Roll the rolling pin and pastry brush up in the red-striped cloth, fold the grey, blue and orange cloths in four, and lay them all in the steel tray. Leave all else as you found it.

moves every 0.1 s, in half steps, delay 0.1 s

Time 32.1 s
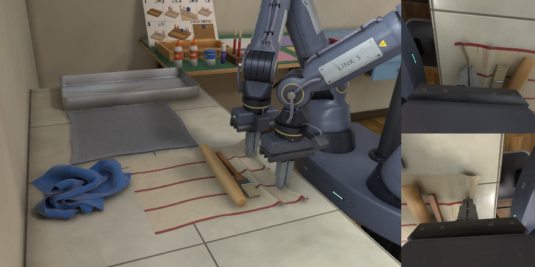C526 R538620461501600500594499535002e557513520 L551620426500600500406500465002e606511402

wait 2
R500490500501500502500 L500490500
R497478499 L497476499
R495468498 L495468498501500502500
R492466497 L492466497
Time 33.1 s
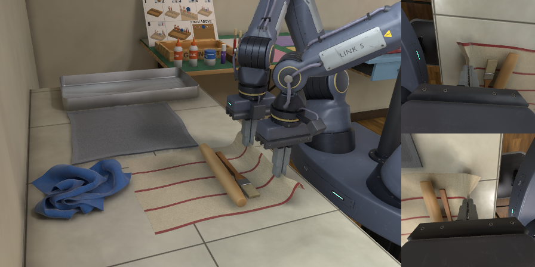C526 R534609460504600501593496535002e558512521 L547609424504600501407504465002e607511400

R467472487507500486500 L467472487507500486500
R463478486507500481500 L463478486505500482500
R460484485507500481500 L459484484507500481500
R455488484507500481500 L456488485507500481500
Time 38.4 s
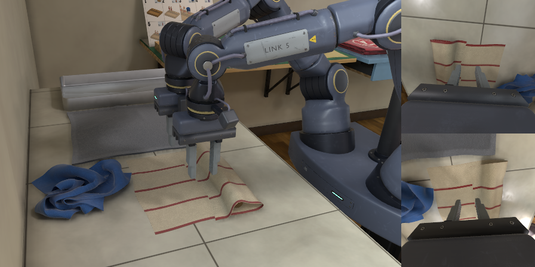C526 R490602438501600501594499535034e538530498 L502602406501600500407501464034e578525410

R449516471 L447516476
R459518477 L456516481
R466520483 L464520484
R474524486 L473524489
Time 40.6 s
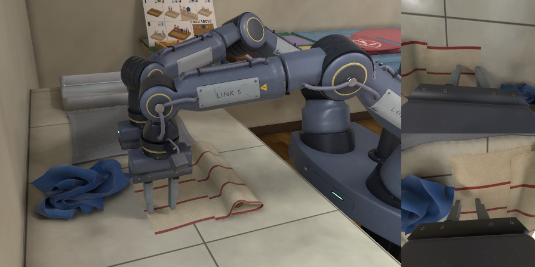C526 R475618430500600500594500535034e530548485 L486618399500600500407500465034e563544408

R501512502 L503512501
R501506502 L503506501
R503504501 L502504499
R503506501 L502504499
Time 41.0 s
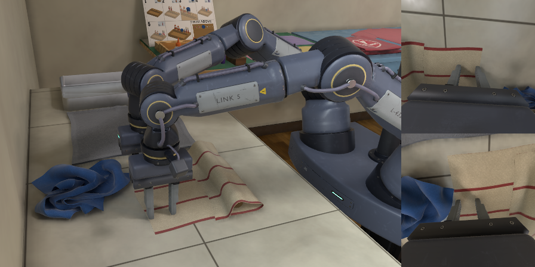C526 R475620430500600500594500535034e529548486 L486620399500600500407500464034e563545408

L503506501
hold
hold
R503504501502498499493 L502504499500500500493
hold
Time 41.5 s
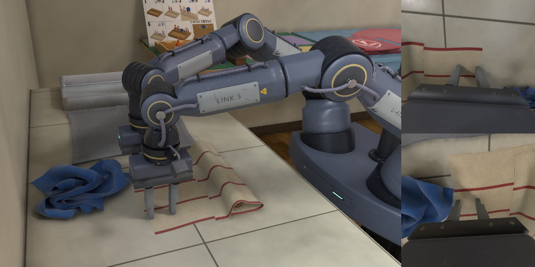C526 R475620430500600500594500535034e529549485 L486620399500600500407500464034e563545408

R503506501500500500493 L503504501499500498493
hold
R503504501
L503506501500500500500
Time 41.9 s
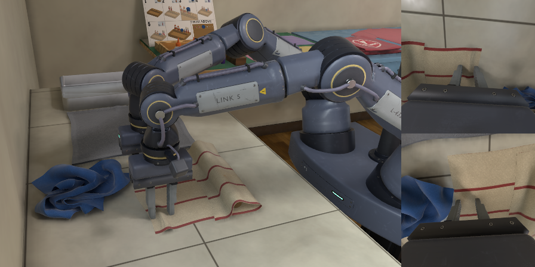C526 R475620430500600500594500535034e529548486 L486620399500600499407500464027e563545408

hold
L503504501
R504506503502500499496 L504504500500500500496
R505506502 L505504502
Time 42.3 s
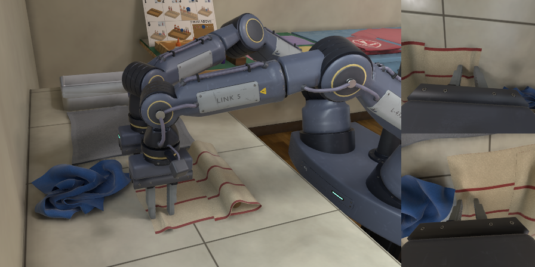C526 R475620430500600500594500535027e529548485 L486620399500600499407499464027e563545408

R508504503500500500490 L507504501500500500490
R509504505499500498490 L507504501
R506504504501500497496 L508504503499500498496
R506506504502500499500 L508504503
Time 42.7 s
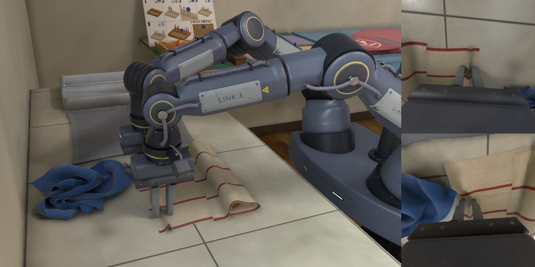C526 R476620430500600500594500535013e529548486 L487620399500600499407500464013e564543408

R509506505500500500493 L508504503500500500493
R509504505500500500493 L510504502500500500493
R506504504 L507504501499500498495
R508504503502500499495 L507504501
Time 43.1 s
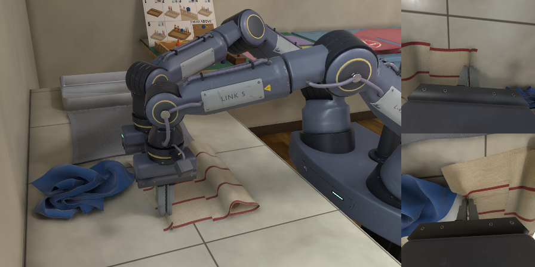C526 R477620431499600500594501535003e530546487 L488620400500600499407499464003e564542408

R509504505 L510506502
R509506505 L510504502
R507506506 L510504502
R507506506
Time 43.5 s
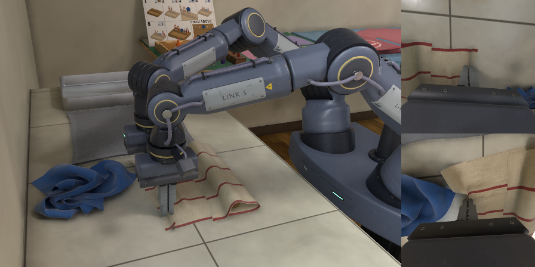C526 R478620431499600500594500535002e530545488 L489620400500600499407500464002e565541408

R506504504 L507506501
hold
hold
R504504503
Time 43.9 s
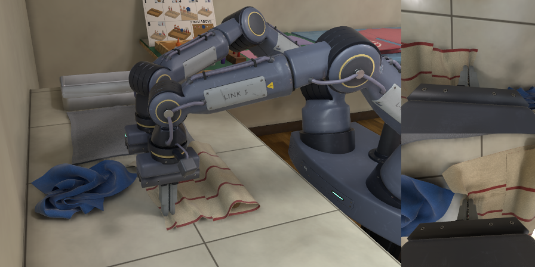C526 R478620431500600500594500535002e530545488 L489620400500600499407499464002e565541408

hold
hold
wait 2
R504490503 L507488501
R506472504 L509472500502502499500
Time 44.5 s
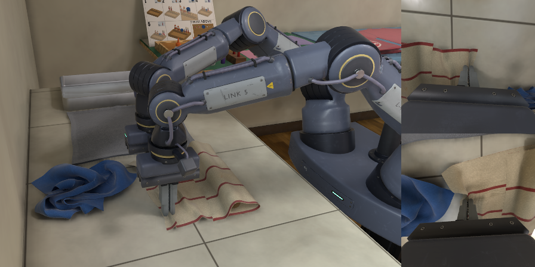C526 R479619431500600501594500535002e530545488 L490619400500600499407500464002e566540408

R508456503 L510458502
R511450504 L512452503
R517446508498500505500 L519444509497500504500
R525440511495500509500 L529438511496500511500
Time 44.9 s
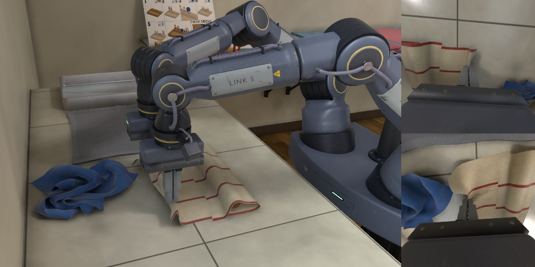C526 R481609432499600500593501535002e533539490 L492609401499600500406499465002e570535408

R538436515494500511500 L540436515495500513500
R548438517495500513500 L547440516495500513500
R554446521496500515500 L553446519493500514500
R561454522494500516500 L560452520494500516500
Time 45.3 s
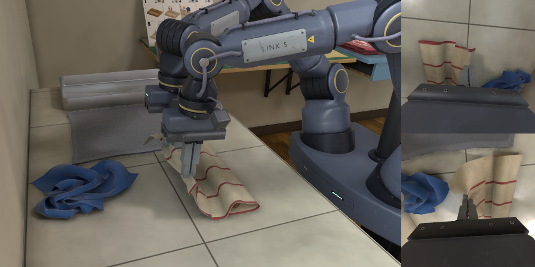C526 R492595436487599495593514535002e543524500 L503595406487599495407486465002e585520409

R565464525494500516500 L566464522494500516500
R567472526495500518500 L569474525494500516500
R569488525494500516500 L569488525492500517500
R570502527492500517500 L569500525492500517500
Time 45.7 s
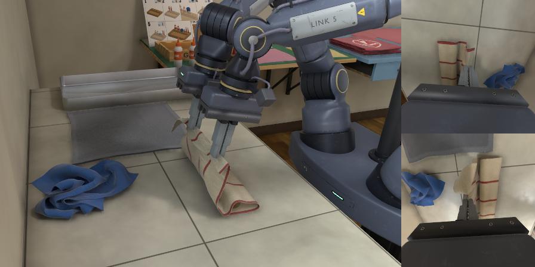C526 R504591441476597491590526535002e556513512 L516591410476597491410474466002e605509409

R565512527493500519500 L566512524494500516500
R565518525495500518500 L564518523494500516500
R558528521494500516500 L558528521493500519500
R553538519493500519500 L554538521491500519500
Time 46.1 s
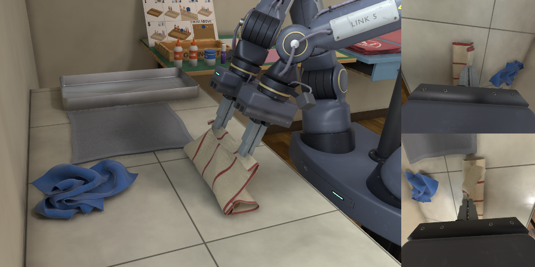C526 R518595446463592486586539533002e567508520 L530595415463592487414460468002e620505409

R544544519493500519500 L545544516491498519500
R538546515493500519500 L537546514493498519500
R529544511494502516500 L529544511495500513500e502494528
R524540509496502511500 L524540509496500511500
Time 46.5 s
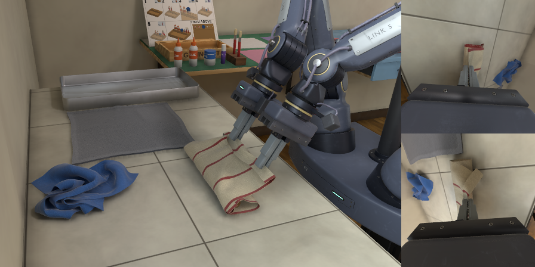C526 R526605449451585482580552530002e571507519 L538605418451585482420448470002e624504412

R517534508495500509500 L518534505496500511500
R514532507496500511500 L515532504496500511500
R511530504496500511500 L511530504496500511500
R508524503498500510500 L507524501495500509500
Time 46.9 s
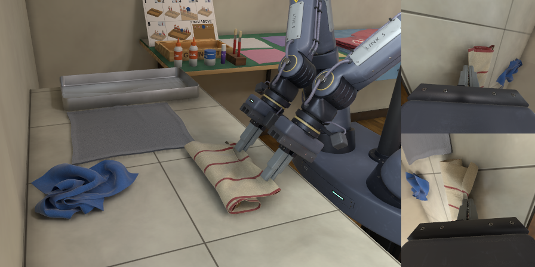C526 R529612450445581479576559529002e571506514 L541612419445581480424441472002e621503422

R504514503 L505516502
R501504502499500503500 L503504501499498503500
hold
hold
